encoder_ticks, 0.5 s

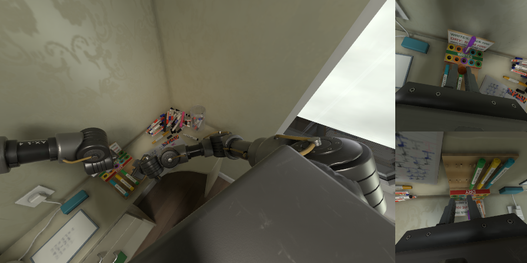R joints 43 13 -78 94 -15 -60 64, 545 52 108, 63 36 -69, -58 81 -10, 27. L joints 94 8 -123 102 -74 -36 31, 584 157 196, 57 22 -79, 39 -92 3, 17. Torso joints 815. Base. Camera 113 -44 757, 54 -36 -76, -56 -83 0
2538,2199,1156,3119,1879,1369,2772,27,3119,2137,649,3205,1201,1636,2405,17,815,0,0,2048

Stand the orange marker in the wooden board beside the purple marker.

2518,2167,1175,3094,1871,1344,2796,27,3091,2131,619,3142,1231,1609,2356,0,817,0,0,2048
